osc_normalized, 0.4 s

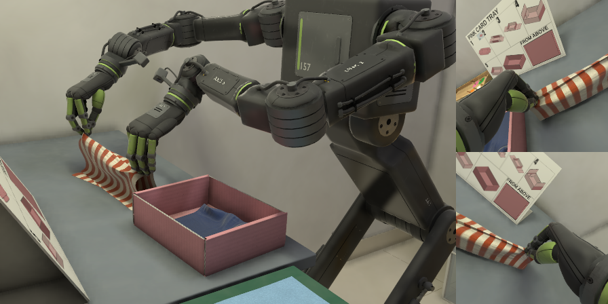R 527 -305 110, 13 13 -98, 97 17 16, 0, tips 14 43 124, 22 44 124, 5 51 125, -10 43 56, -22 42 51. L 487 -92 83, 15 -8 -99, -97 -21 -13, 0, tips 13 -42 124, 20 -47 125, 4 -51 125, -12 -47 122, -28 -49 109. Base. Camera 888 835 438, -53 -79 -31, -84 54 3

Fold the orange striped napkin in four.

[0.217, 0.057, 0.154, -0.010, 0.117, 0.121, 1.00, 0.000, 0.000, 0.000, 0.000, 0.000, 0.000, 0.000, 0.000, 0.000, 0.000, 0.000, 0.000, 0.000, 0.000, 0.000, 0.080, 0.014, 0.051, -0.009, 0.064, 0.061, 1.00, 0.000, 0.000, 0.000, 0.000, 0.000, 0.000, 0.000, 0.000, 0.000, 0.000, 0.000, 0.000, 0.000, 0.000, 0.000, 0.000, 0.000, 0.000]
